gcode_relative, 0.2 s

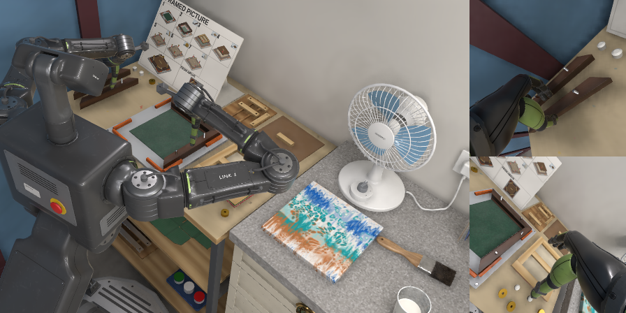R 412 -137 201, 0 0 -100, 100 0 0, 96, tips 15 -12 123, 21 106 124, 4 106 125, -13 107 122, -28 104 102. L 562 384 60, -16 4 -99, -26 -97 0, 37, tips 15 -21 125, 23 -73 126, 6 -73 126, -10 -41 66, -22 -39 60. Base. Camera -531 -720 1191, 64 32 -70, 52 -85 8

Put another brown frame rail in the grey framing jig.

T2 G91 G1 X-1.0 Y0.9 Z-10.2 A0.2 B0.5 C0.5 S36.8
